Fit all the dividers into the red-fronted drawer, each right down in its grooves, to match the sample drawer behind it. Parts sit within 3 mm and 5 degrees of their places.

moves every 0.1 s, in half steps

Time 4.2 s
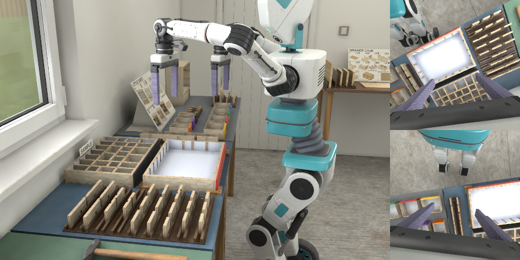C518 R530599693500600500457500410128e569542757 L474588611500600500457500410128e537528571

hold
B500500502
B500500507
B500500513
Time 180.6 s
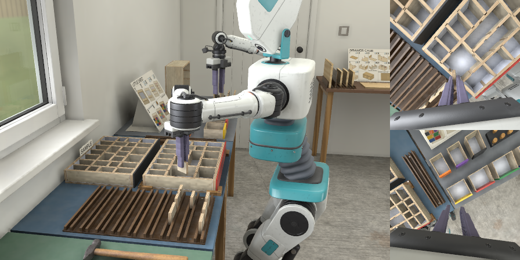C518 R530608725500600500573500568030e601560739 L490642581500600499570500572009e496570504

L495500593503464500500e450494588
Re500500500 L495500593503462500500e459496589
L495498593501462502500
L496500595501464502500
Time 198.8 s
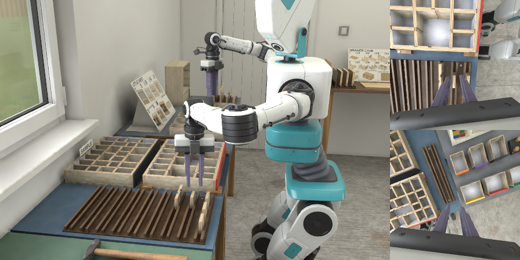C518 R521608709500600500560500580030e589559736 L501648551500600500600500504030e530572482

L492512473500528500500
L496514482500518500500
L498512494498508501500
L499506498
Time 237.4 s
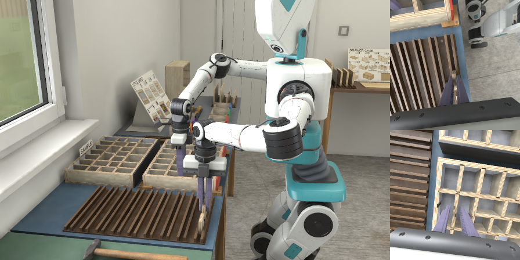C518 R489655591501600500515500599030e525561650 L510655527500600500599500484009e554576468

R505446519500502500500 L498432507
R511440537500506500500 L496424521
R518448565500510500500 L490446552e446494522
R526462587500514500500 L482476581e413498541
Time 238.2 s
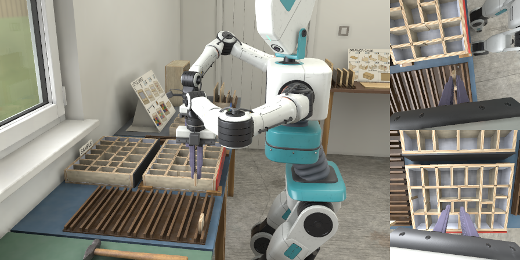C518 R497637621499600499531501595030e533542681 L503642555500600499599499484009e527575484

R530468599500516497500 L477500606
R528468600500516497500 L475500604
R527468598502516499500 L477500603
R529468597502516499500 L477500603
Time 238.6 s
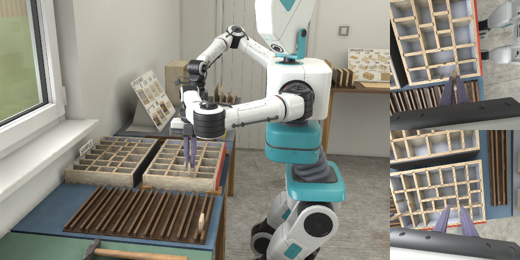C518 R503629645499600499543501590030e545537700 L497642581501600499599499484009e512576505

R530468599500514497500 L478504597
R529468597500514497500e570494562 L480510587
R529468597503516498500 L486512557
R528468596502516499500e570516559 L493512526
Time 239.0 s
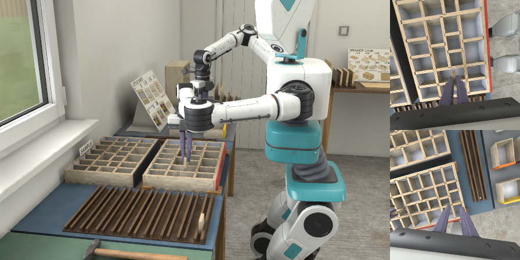C518 R510622667500600499554501584030e561536715 L493644597500600499599500484009e505578523

R528468596502514499500e571534561
R527468598502514499500e571532551
R527466598502516499500e568534543 L500500500
R527466598502516499500e564540539
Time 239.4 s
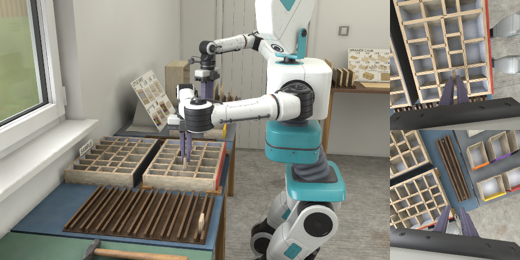C518 R516614689500600499563501578030e578544728 L493645597500600500599500484009e505578523

R528468600502514499500
R526470597503514498500
R520474576503512498500
R514482553502508499500
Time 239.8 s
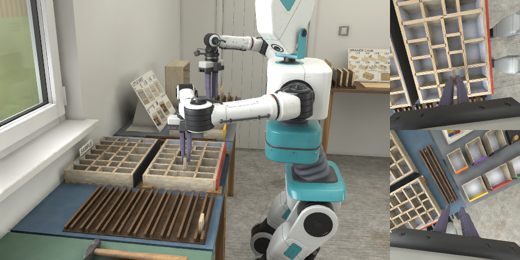C518 R521608707500600499570501571030e590551734 L493645597500600500599500484009e505578523

R507490528503504500500
hold
R498500501
hold
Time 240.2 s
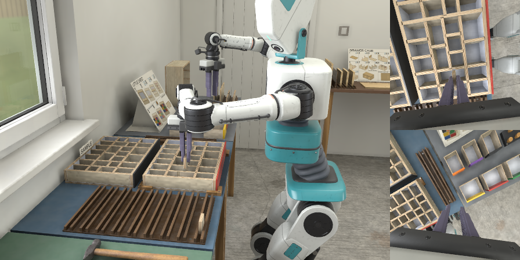C518 R521608709500600500571500570030e591552734 L493645597500600500599500484009e505578523

hold
hold
L500504500
L500508500
L500516500
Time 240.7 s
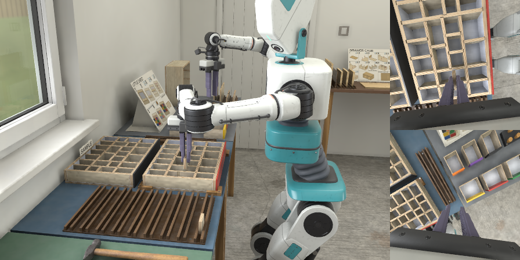C518 R521608709500600500571500570030e591552734 L493646597500600500599500484009e505579523

L500520500
L500514500
hold
hold
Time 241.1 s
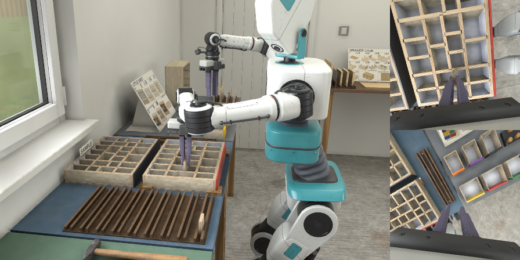C518 R521608709500600500571500570030e591552734 L493648597500600500599500484009e505580523

L500518500
L500538500
L500546500
L500542500
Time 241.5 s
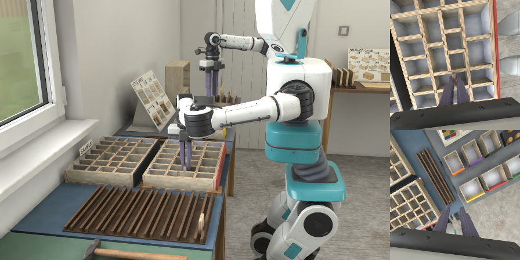C518 R521608709500600500571500570030e591552734 L493654597500600500599500484009e505583524

L500526500
hold
hold
L500502500500500500521
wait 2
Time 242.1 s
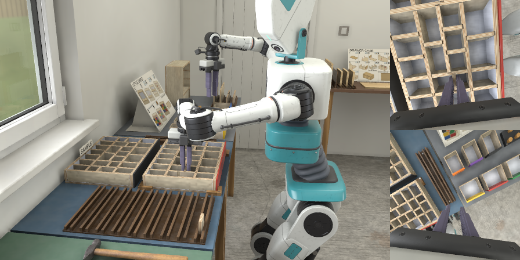C518 R521608709500600500571500570030e591552734 L493658597500600500599500484009e506585523

hold
hold
hold
hold
hold
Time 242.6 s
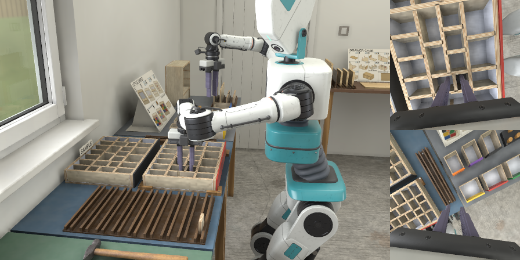C518 R521608709500600500571500570030e591552734 L493659597500600500599500484030e506585524

L499480498
L499460496
L502450480
L508454458
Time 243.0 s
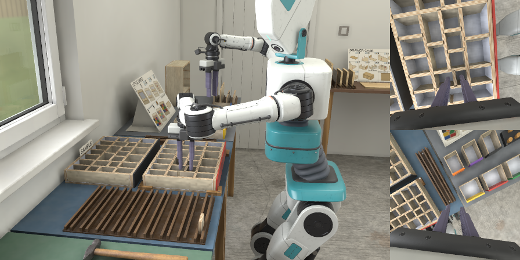C518 R521608709500600500571500570030e591552734 L493651595500600500599500484030e506582521

L510472426e519476431
L514492402
L516498395
L515500394
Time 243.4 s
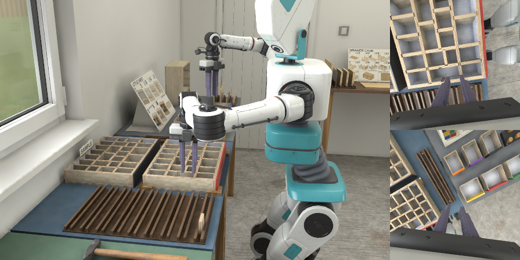C518 R521608709500600500571500570030e591552734 L496648579499600500599501484030e513578502

L517502392
L517502392
L515500394
L515500394
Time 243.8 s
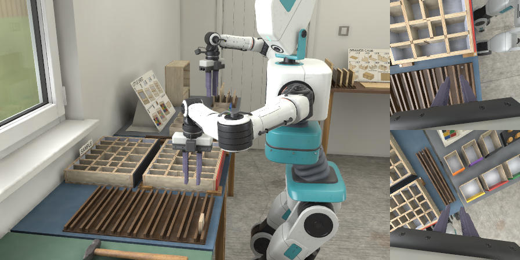C518 R521608709500600500571500570030e591552734 L499648555499600501599501484030e530577482

L517500392
L517500392
L515500394
L515502396
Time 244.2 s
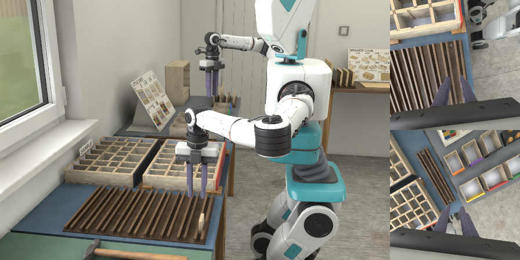C518 R521608709500600500571500570030e591552734 L504648528500600501599500484030e551575469

L514506402
L513510413
L508512443
L504512473
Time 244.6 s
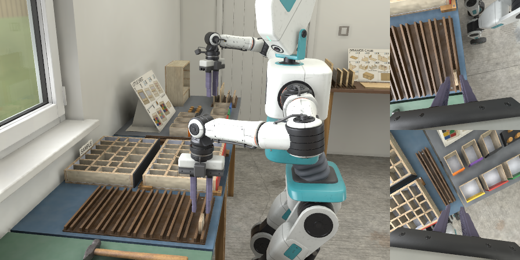C518 R521608709500600500571500570030e591552734 L507649510500600501599500484030e566573465

L501508492
hold
hold
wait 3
L498500501
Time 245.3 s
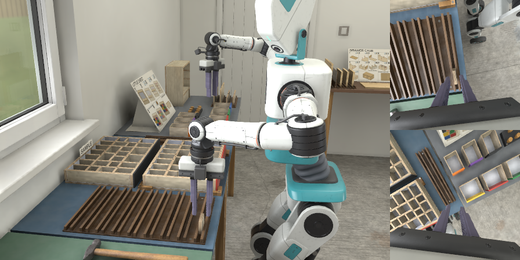C518 R521608709500600500571500570030e591552734 L507650509500600500599500484030e567573465

hold
hold
hold
L500508500
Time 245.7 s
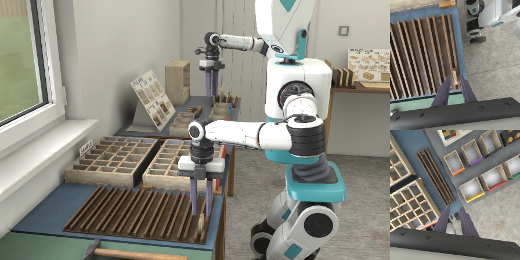C518 R521608709500600500571500570030e591552734 L507650509500600500599500484030e567573465

L500516500
L500526500
L500534500500498500500
L500530500
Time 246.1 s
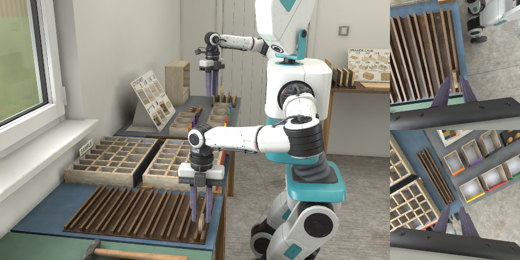C518 R521608709500600500571500570030e591552734 L507657509500600500599500485030e565573465

L500520500
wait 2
L500500500
L500500500500500500470
hold
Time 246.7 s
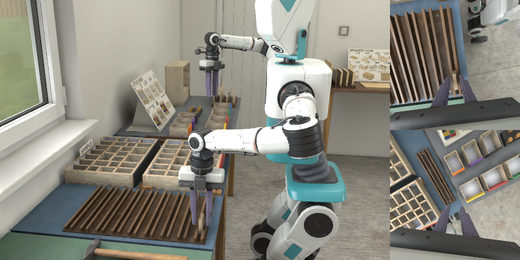C518 R521608709500600500571500570030e591552734 L507659509500600500599500485030e565574465

hold
hold
hold
hold
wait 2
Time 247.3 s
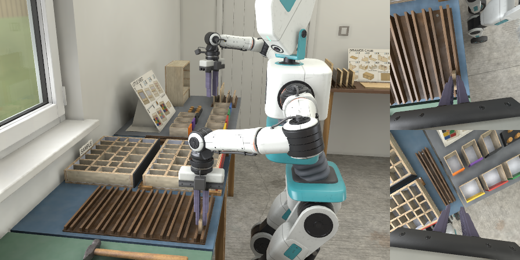C518 R521608709500600500571500570030e591552734 L507659509500600500599500485009e565574465

L500480500
L498456501
L498434507
L497424515
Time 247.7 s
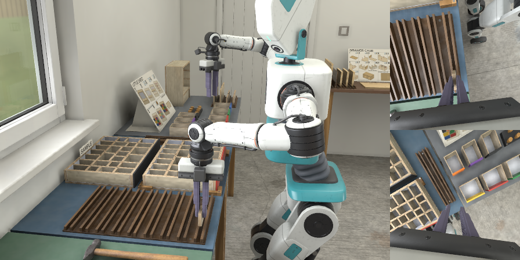C518 R521608709500600500571500570030e591552734 L506650510500600500599500485009e566573465

L490444542
L480474572
L474492590e412504527
L472498596e406500536
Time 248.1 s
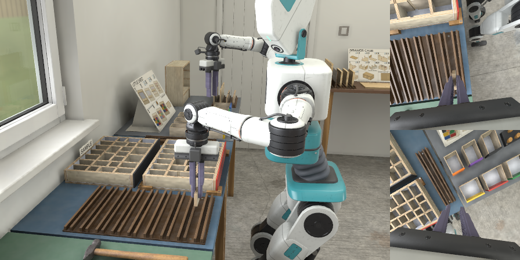C518 R521607709500600500571500570030e591552734 L503642524500600500599500485009e553574468

L473500598e407500543
L474500600e411506553
L474498600e413504561
R500498500 L473500598e420506566
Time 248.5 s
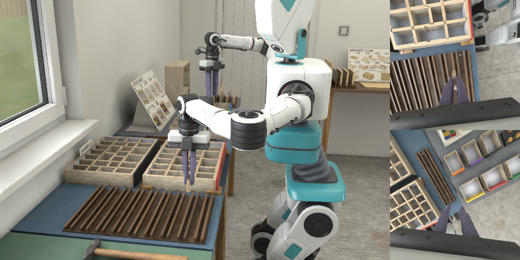C518 R521608709500600500571500570030e591552734 L496642546501600499599499485009e532574480

L472500599e425504573
L473502598501502502500
L473500598
L473500598
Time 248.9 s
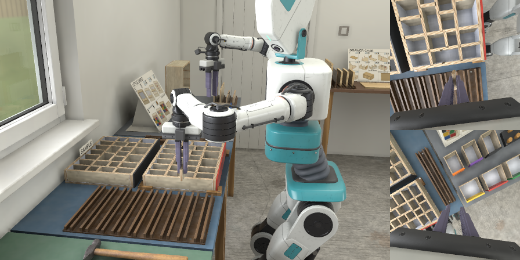C518 R521608709500600500571500570030e591552734 L491642565500600499599499484009e516575498

L475506591
L480512577
L487512548
L493510521
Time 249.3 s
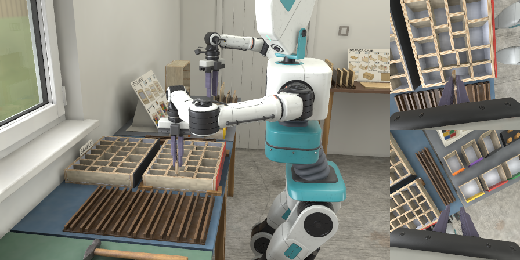C518 R521608709500600500571500570030e591552734 L485644584500600499599500484009e508577513

hold
hold
hold
hold
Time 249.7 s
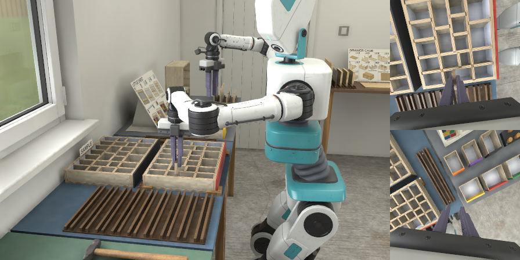C518 R521608709500600500571500570030e591552734 L485644585500600500599500484009e508577513

L500504500
L500508500
L500516500
L500520500
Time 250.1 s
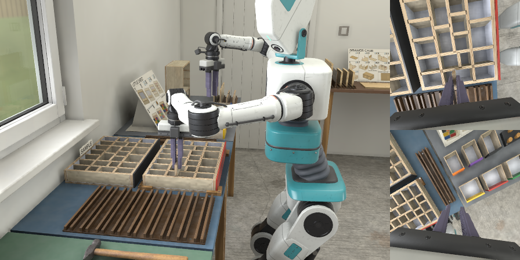C518 R521608709500600500571500570030e591552734 L485647585500600500599500484009e508578513

L502514499
hold
hold
hold
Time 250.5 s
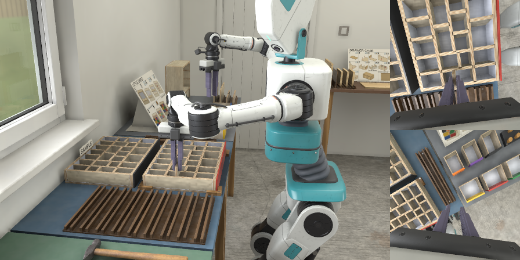C518 R521608709500600500571500570030e591552734 L485648584500600500599500484009e508579513

L500518500
L500538500
L498546501
L500542500
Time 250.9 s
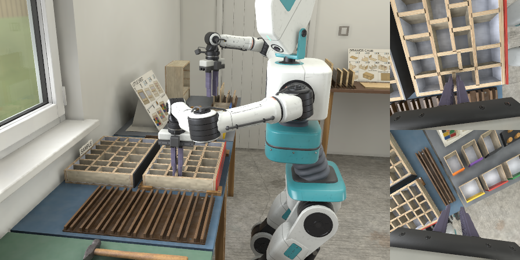C518 R521608709500600500571500570030e591552734 L485656585500600500599500484009e508582513

L500526500
hold
hold
L500502500500500500521
hold
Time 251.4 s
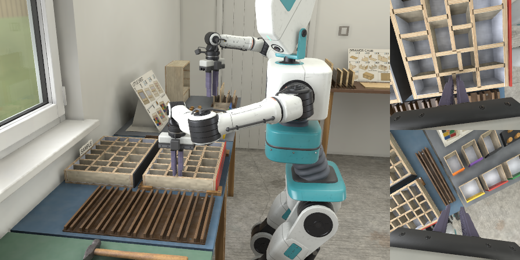C518 R521608709500600500571500570030e591552734 L485658584500600500599500484009e508584514

hold
hold
hold
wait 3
L500476500
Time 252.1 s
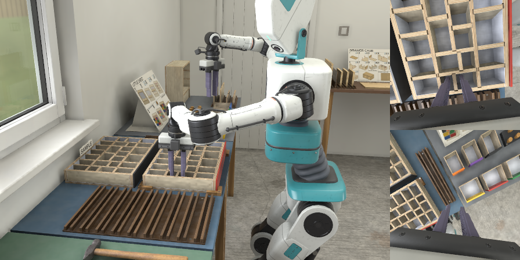C518 R521608709500600500571500570030e591552734 L485658584500600500599500484030e508584514

L499448498
L501426489
R500500500500500500540 L506416472500500500540
R500500500500500500540 L509424444500500500540
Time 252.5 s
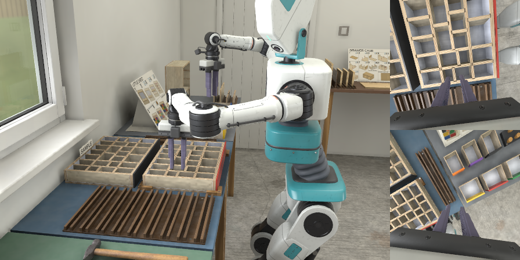C518 R521608709500600500571500570030e591552734 L485646583500600500599500484030e509577510

R500500500500500500540 L512436419502500499540
R500500500500500500540e500500500 L515444409500500497540e544470424
R502500499500500500540e502496499 L515446409499500498540
R500500500500500500540 L511456427499500498540
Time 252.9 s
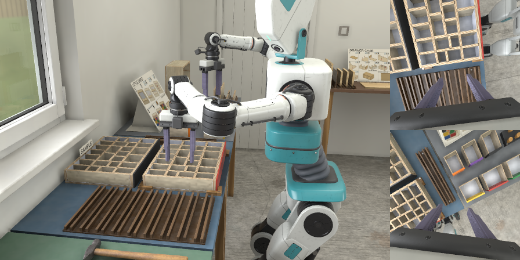C518 R521608709500600500571500570089e591552734 L489630563499600501599501484085e519571494

R500500500500500500539 L507470448499500498540
L504486473499500498522
hold
L500500500
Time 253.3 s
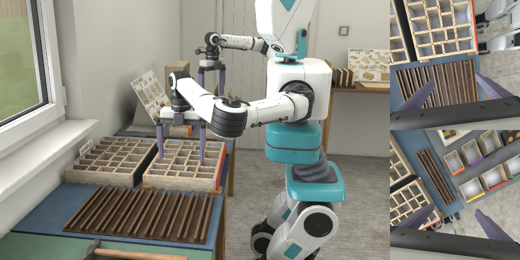C518 R521608709500600500571500570128e591552734 L490626556500600501599500484128e523570489

hold
hold
L500500500
hold
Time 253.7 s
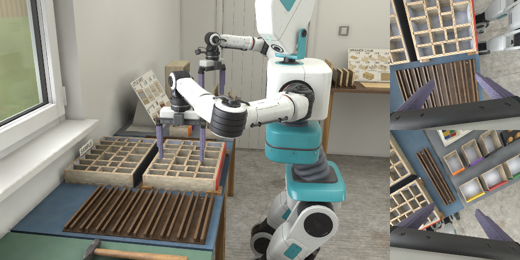C518 R521608709500600500571500570128e591552734 L490626556500600500599500484128e523570489

hold
hold
hold
hold
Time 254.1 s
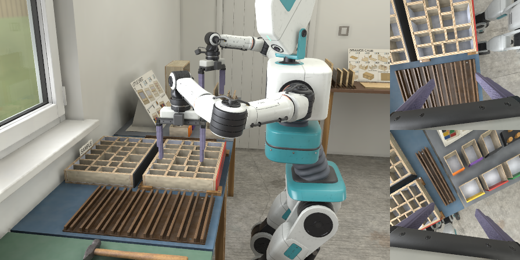C518 R521608709500600500571500570128e591552734 L490626556500600500599500484128e523570489

done
